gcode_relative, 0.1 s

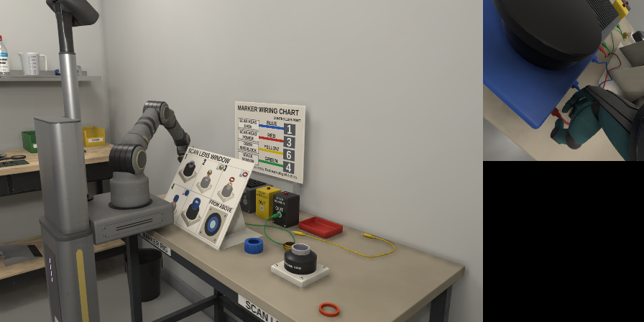R 468 270 43, 0 39 -92, -4 -92 -39, 7, tips 15 26 90, 15 53 91, 5 36 62. Base. Camera -484 -1226 531, 64 74 -21, 76 -65 0

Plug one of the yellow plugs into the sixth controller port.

G91 G1 X-0.8 Y-5.6 Z13.2 A-0.1 B-0.2 C0.0 S9.3
M100 (thumb) -0.2 -1.6 0.0
M100 (index) 0.0 1.4 0.0
